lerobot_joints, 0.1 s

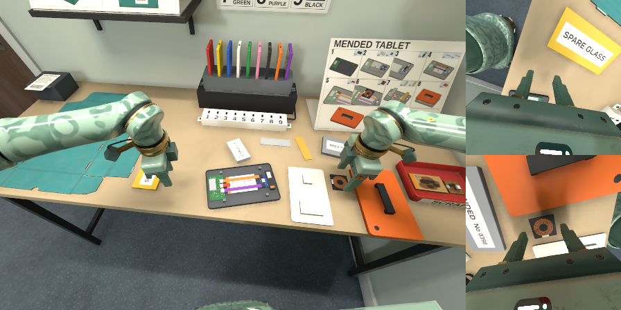R joints 87 65 -102 105 -125 84 119, 444 -355 38, 0 -1 -100, -98 18 0, 66. L joints 84 37 -91 104 -134 100 131, 465 149 71, 1 -1 -100, 100 6 1, 40. Torso joints 305. Base. Head -4 52. Camera 154 -6 534, 62 -5 -78, -7 -100 0
{"right_j1.pos": 87.4, "right_j2.pos": 65.5, "right_j3.pos": -101.7, "right_j4.pos": 105.5, "right_j5.pos": -125.3, "right_j6.pos": 83.6, "right_j7.pos": 119.0, "right_grip.pos": 60, "left_j1.pos": 84.4, "left_j2.pos": 36.9, "left_j3.pos": -91.1, "left_j4.pos": 104.5, "left_j5.pos": -134.4, "left_j6.pos": 99.7, "left_j7.pos": 131.3, "left_grip.pos": 36, "t1.pos": 304.8, "forward.pos": 0.0, "left.pos": 0.0, "turn_left.pos": 0.0, "pan.pos": -4.3, "tilt.pos": 51.5}

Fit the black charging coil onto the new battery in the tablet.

{"right_j1.pos": 86.9, "right_j2.pos": 65.2, "right_j3.pos": -101.7, "right_j4.pos": 105.1, "right_j5.pos": -125.4, "right_j6.pos": 83.1, "right_j7.pos": 119.3, "right_grip.pos": 60, "left_j1.pos": 84.3, "left_j2.pos": 36.9, "left_j3.pos": -91.1, "left_j4.pos": 104.5, "left_j5.pos": -134.4, "left_j6.pos": 99.7, "left_j7.pos": 131.3, "left_grip.pos": 36, "t1.pos": 304.8, "forward.pos": 0.0, "left.pos": 0.0, "turn_left.pos": 0.0, "pan.pos": -4.2, "tilt.pos": 51.5}
